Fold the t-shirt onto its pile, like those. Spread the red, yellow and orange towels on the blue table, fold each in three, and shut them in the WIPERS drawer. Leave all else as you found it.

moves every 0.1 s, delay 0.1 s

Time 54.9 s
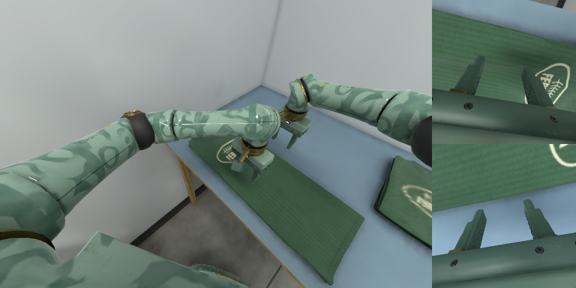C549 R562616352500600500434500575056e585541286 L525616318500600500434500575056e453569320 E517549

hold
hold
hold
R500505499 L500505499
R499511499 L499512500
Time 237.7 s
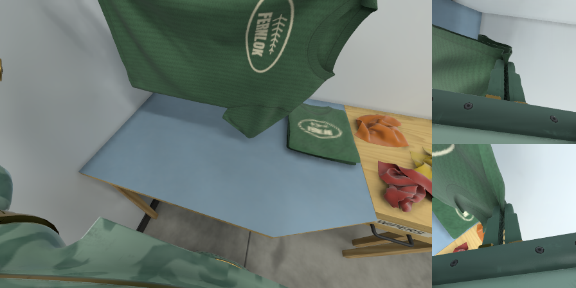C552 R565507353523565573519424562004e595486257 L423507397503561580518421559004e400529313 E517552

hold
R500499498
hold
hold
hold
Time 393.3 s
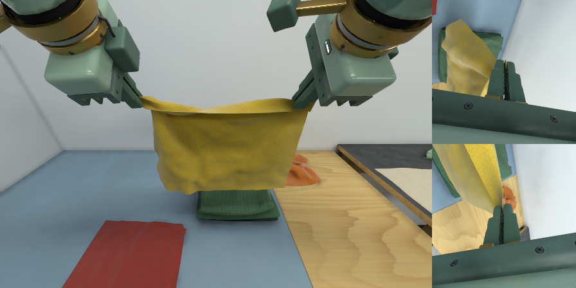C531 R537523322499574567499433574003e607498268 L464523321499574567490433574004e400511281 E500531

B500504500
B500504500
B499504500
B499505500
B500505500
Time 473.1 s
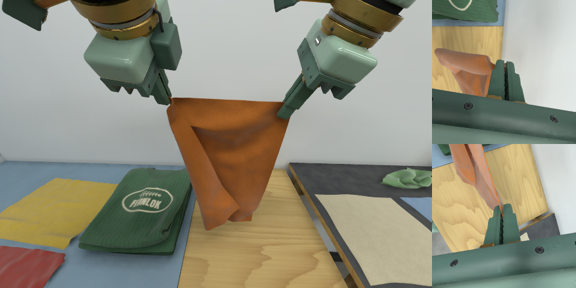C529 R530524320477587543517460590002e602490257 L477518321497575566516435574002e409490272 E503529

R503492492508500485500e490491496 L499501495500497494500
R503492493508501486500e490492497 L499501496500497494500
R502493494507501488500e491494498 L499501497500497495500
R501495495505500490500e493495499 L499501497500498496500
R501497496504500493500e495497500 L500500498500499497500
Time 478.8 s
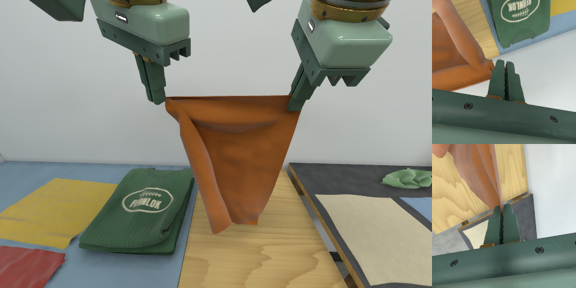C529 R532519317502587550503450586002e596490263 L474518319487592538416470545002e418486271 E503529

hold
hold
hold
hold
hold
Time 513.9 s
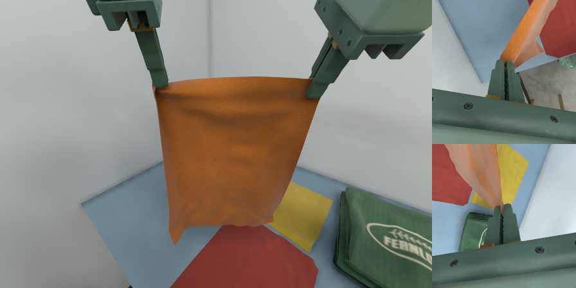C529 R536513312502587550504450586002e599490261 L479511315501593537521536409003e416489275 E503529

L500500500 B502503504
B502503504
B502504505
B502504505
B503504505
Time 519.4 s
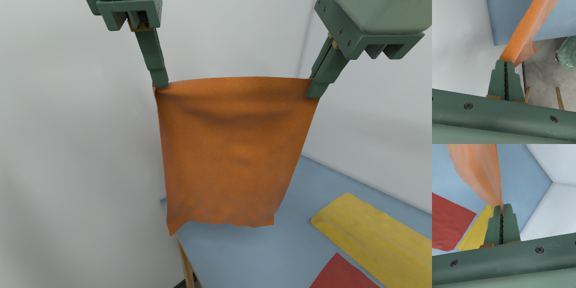C529 R536513312502587550504450587002e599490261 L479511315501593537521536409002e416489274 E503529

hold
hold
E502512
E507532
E511550
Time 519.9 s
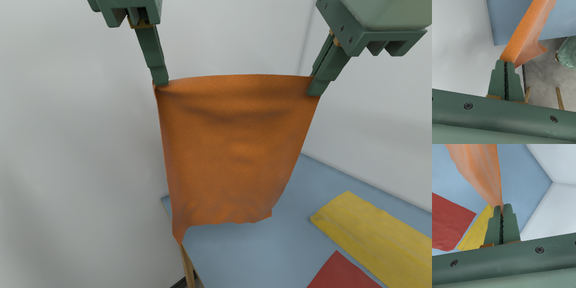C530 R537513312503587550504450586002e599490261 L479510315501593537520536409002e417489275 E503530

E511550
hold
hold
hold
hold
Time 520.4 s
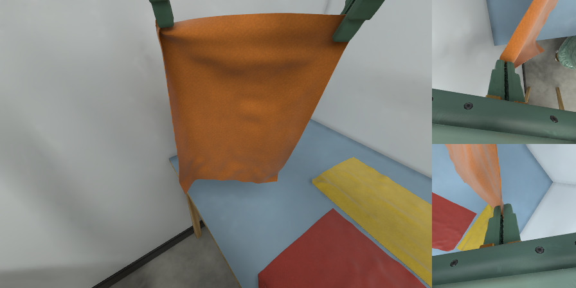C541 R540508312505587550508450586002e600486258 L483506318502593537516536408002e419485280 E506541

hold
hold
hold
hold
hold
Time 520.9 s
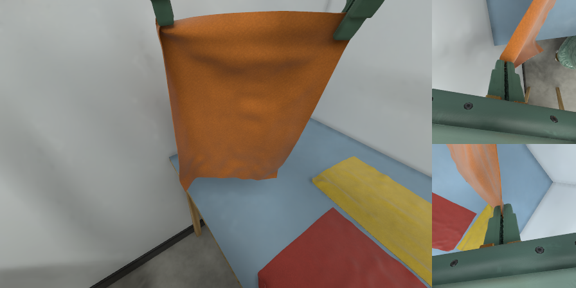C541 R540508312505587550508450586002e600486258 L483506318502593537516536408002e419485280 E506541

hold
hold
hold
hold
hold
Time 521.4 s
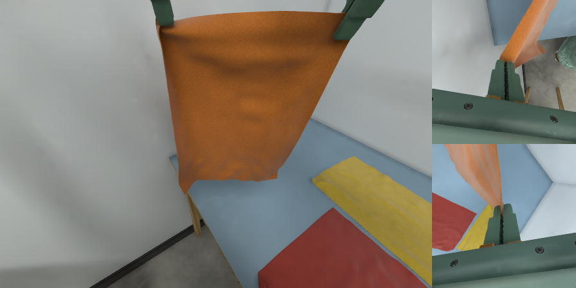C541 R540508312505587550508450586002e600486258 L483506318502593537516536408002e419485280 E506541

hold
hold
hold
hold
hold
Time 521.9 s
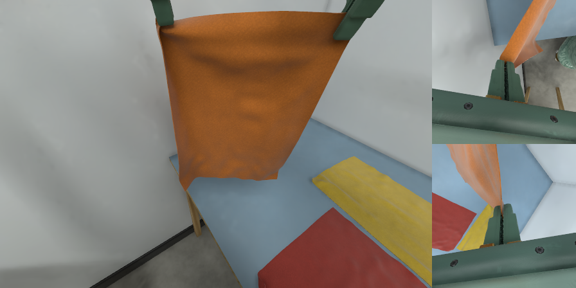C541 R540508312505587550508450586002e600486258 L483506318502593537516536408002e419485280 E506541

hold
hold
hold
hold
hold
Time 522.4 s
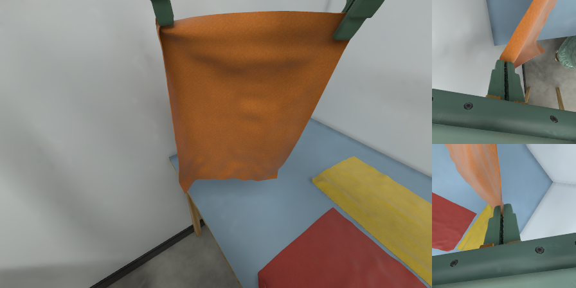C541 R540508312505587550508450586002e600486258 L483506318502593537516536408002e419485280 E506541

hold
R499500505500499500500 L499500502500499500500
R498500511501497500500 L498500504501497500500
R498501517502495499500 L497501508501495499500
R498502522502494499500 L497502510502495499500
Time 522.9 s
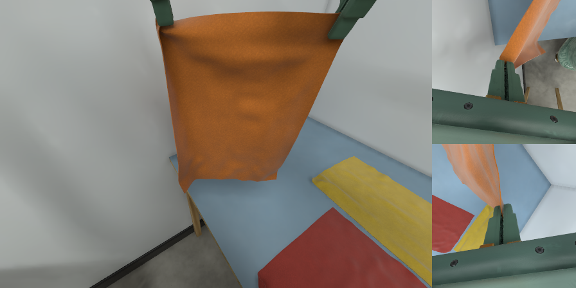C541 R540508315504586551506449586002e600486259 L482506319502593538519537409002e419485280 E506541

R496503526502494500500 L496503511502494499500
R495504528503493500500 L495504512502493499500
R495505529503492499500 L496505513502493498500
R495506528503492499500 L496505513502493498500
R495506528503492500500 L496506512502493499500
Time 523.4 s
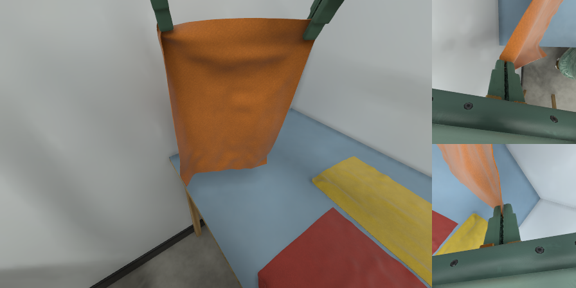C541 R537511330498584554494446584002e597490265 L480509326500591541531539413002e418486282 E506541

R494507528503492500500 L496507512502493499500
R493507527503492500500 L496507512502493498500
R493507527503492499500 L496507512502493498500
R493508526504493499500 L496507511502493499500
R492508526504493500500 L496508511502493499500
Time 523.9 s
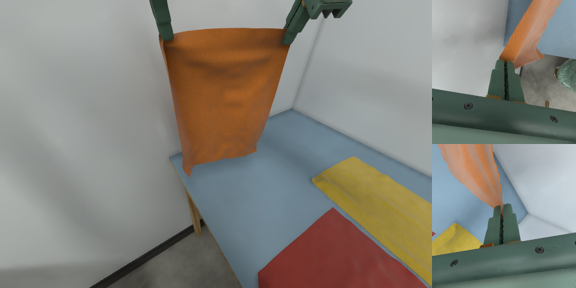C541 R534515345490582557482443580002e594495273 L478512333496590543543541419002e418489284 E506541

R491509527503493500500 L496509512502493499500
R490510528503493500500 L496510513503494500500
R489511529504493500500 L495511513503495500500
R489512528504493500500 L495512512502495499500
R490514527504493500500 L496514512502494499500
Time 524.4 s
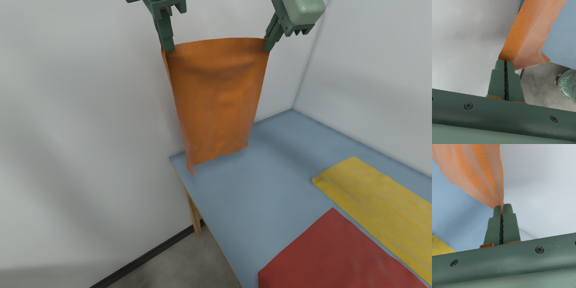C541 R529521361483579559472438574002e589501281 L476518340492588546552543426002e418492287 E506541

R490515525504494500500 L496515512503494500500
R491516523504494501500 L497516510503494500500
R492517520503493501500 L498517508503494499500
R494518515503494500500 L499519505502495500500
R496521511503495500500 L500521503501496500500
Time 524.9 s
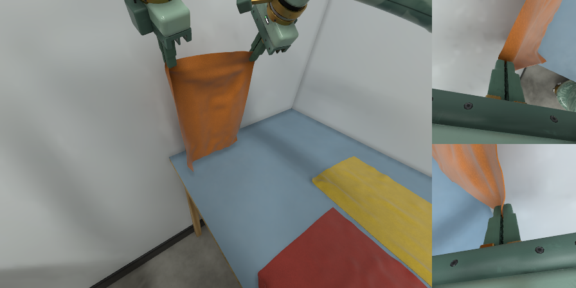C541 R524530373475575561464434566002e584509288 L474527345488586549560546435002e417496290 E506541

R497526508502496500500 L501525502501497500500e499507505
R499529506500497500500 L502528501500497499500e498508505
R503526504500497500500 L505527501
R508522503499498499500 L509523501499499499500
R519518502 L519518501
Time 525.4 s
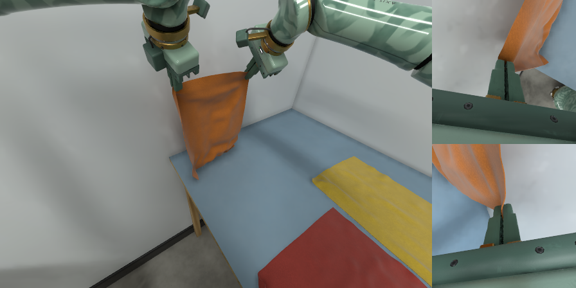C541 R524544377471574561460433563002e586518291 L476541347486586549564546438002e417500294 E506541

R527515501499500499500 L527515501499499499500
R528515498498500499500 L529514498498500499500
R525515494 L525515494498500499500
R520517489498500499500 L520516489498500498500
R517518486 L518518486498500498500
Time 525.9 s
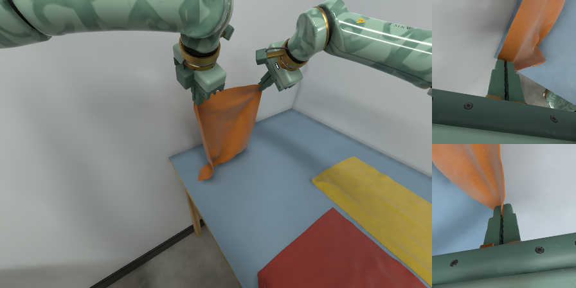C541 R537553377473576559459436564002e594523288 L489550346486588546565543437002e427503298 E506541

R516518484499500499500 L516518484498500498500
R516519482499500499500 L516519482498500498500
R515520481498500499500 L516520481498500499500
R514520481 L515519480497500499500
R513520480498499499500 L513519480497500498500
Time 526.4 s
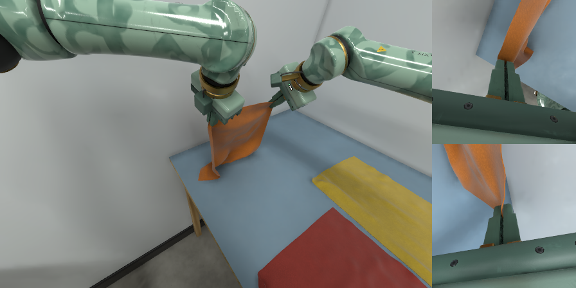C541 R545563368474578557458438566002e606527283 L498561337489590543566539436002e433506301 E506541

R512519480 L512519480498500498500
R511519481498499499500 L512520480498500498500
R511519482 L512519481498499499500
R511520482498499499500 L512519481498499499500
R511520481 L512520480498500499500
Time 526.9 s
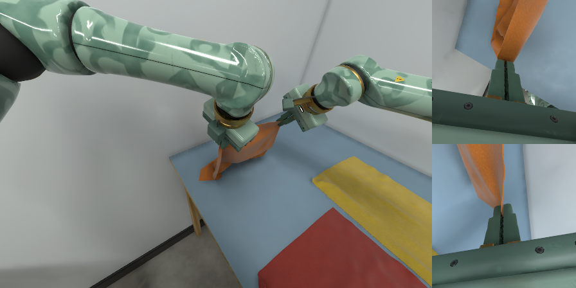C541 R552574358475580555456440567002e615532276 L504572327491592539567535435002e438508302 E506541

R510520482498500499500 L512520480498500498500e513505502
R510520482498500499500 L511519481498499498500e512503501
R511520482498499499500 L511519481498500498500
R512520482 L512520480497500499500
R511520482498499499500 L512520480497499499500
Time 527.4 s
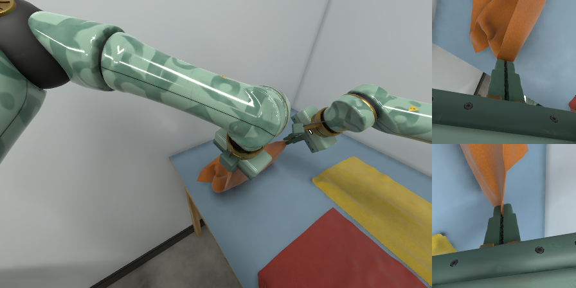C541 R558585349476581553455442568002e622536269 L511583317493593536569531434002e445511303 E506541

R510520482 L512520481498499498500
R510520482498499499500 L511520481498500498500
R511521482 L511520481497500498500
R511520482499499499500 L512520481497499498500
R510520481498499499500 L512520481498499498500
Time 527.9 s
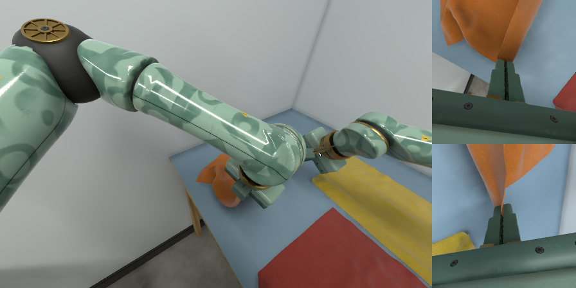C541 R564597339476583550453445569002e628541262 L517594307495595531570526434002e454516305 E506541

R510519482 L511519481498500498500
R511519482499500499500 L511520481497500498500
R511518481499500499500 L512520481497500498500
R511517481498500499500 L512520481497500498500
R512517481 L511520480497500498500
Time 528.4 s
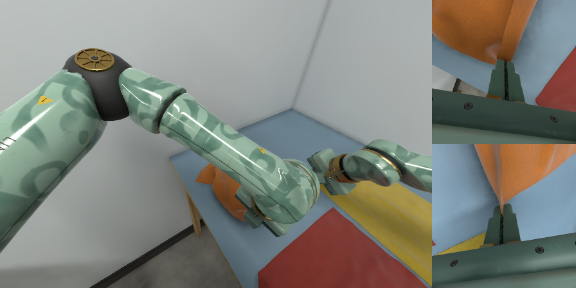C541 R570607330477585548452447570002e632545253 L524605297498596527571521433002e462523305 E506541

R511517481499500499500 L511519480497500497500
R510515482499500499500 L511517482
R509513484 L509516484498500498500
R507510488499500499500 L507512488
R505507491 L505509491498500499500
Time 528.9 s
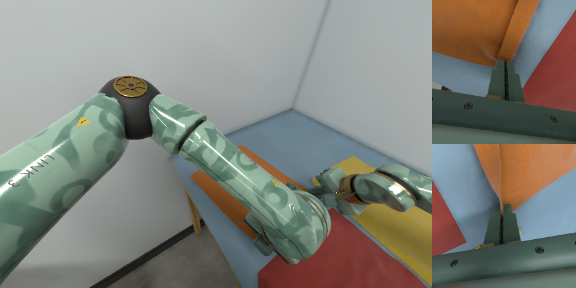C541 R576616321478586547451449571002e635548245 L529615288501597523572515432002e470531304 E506541

R502503495
hold
hold
L500500499
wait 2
R500500501
hold
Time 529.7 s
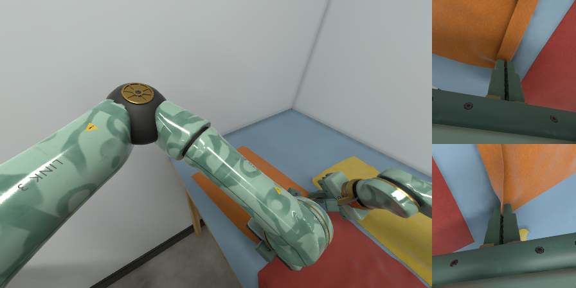C541 R577617319479586546451450571002e636548243 L530617286501598522572514432002e471533303 E506541

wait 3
E500506
E500520
E500531
E500530
hold
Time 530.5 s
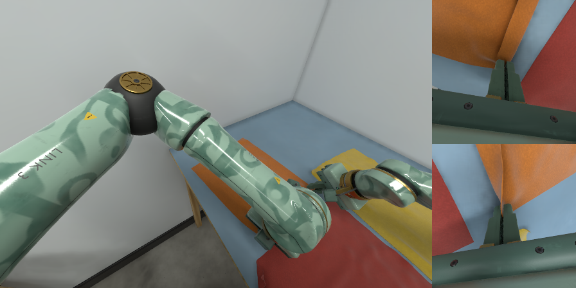C545 R577616320479586546451450571002e636547244 L530615287501598522572514432002e471532304 E506545

hold
hold
hold
hold
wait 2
R500499499 L500499499500497499500
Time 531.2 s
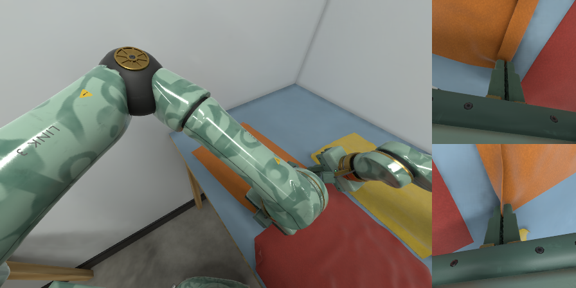C549 R577614320479586546451450571002e636545244 L530614288501598522572514432002e471531305 E506549

R500499499501500501500 L500498499500494499500
R501499499 L500498498499491498500
R501499498502500501500 L500497498499488498500
R501499498502500501500 L500497498499485498500
R501498498502500502500 L501496497499483498500
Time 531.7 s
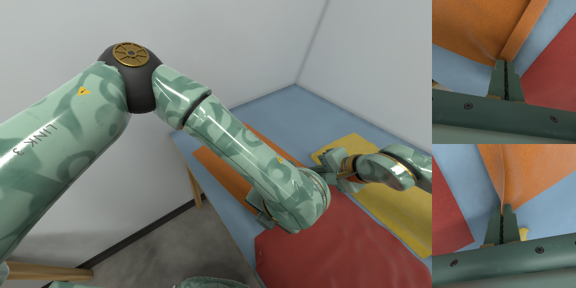C549 R577614320478585548452447570002e636545243 L530613287501598521582512444002e472529304 E506549

R501498498502500502500 L501496496499483498500
R501499498503500502500 L501497497499483498500
R500499498503499501500 L500497497499484498500
R500499498502499501500 L500497497499486498500
R500499498501500501500 L500498498500489498500
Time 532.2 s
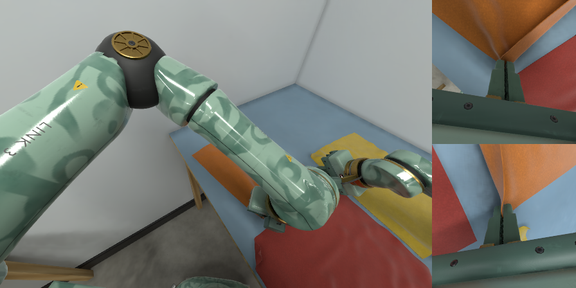C549 R578614319475582552453443567002e637546239 L531612286498598520596507472002e474526303 E506549

R500499498501500501500 L500498499500493499500
R500499499 L500499499500496500500
hold
hold
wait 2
R500498500500500500528 L500499498500500500534
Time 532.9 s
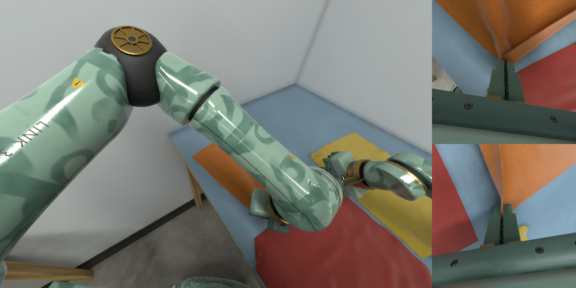C549 R578613319474581553454442567002e637546238 L531611285497598519598506482002e475524302 E506549

R501497499 L501499497
R502496496 L502498495
R503496494 L502498493
R504496492 L501496492
R504496492 L500495493500499499500
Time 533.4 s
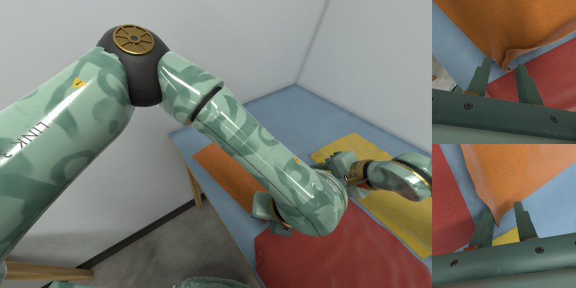C549 R579612317474581553454442567030e638545236 L532611283497598520598506482036e476524301 E506549

R504496494498500499500 L500494495500494498500
R503495496496501497500 L501494496500490498500
R502493497495501496500 L501493496500488498500
R502492498495500496500 L500493496500487498500
R502492498495500497500 L499492496500487497500
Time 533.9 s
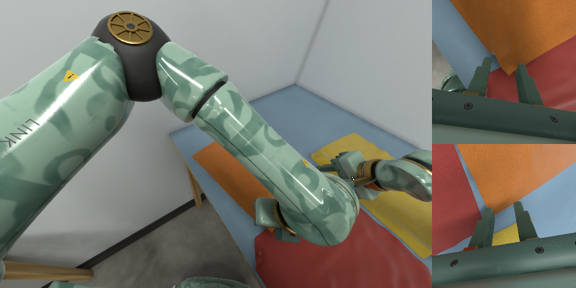C549 R581610315477584549452446570030e638544234 L532608281498598520600503494036e477520300 E506549

R503491498495500497500 L500491497500488497500
R502490498495500497500 L500489498500488498500
R502489499496500496500 L500489497500488498500
R502489499495500496500 L500489497500487498500
R502488500495500497500 L499488498500487498500
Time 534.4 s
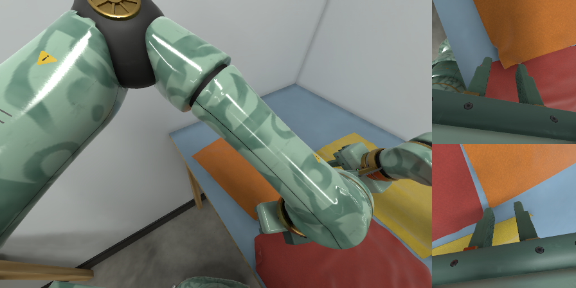C549 R582605314482589541449456574030e638542236 L532603279498598519598499518036e478515298 E506549

R503489500496500497500 L499488499500489498500
R502490500496500497500 L500489499500490498500
R501491501497500498500 L500491499500492498500
R500493501498500498500 L500493500500494499500
R500496500
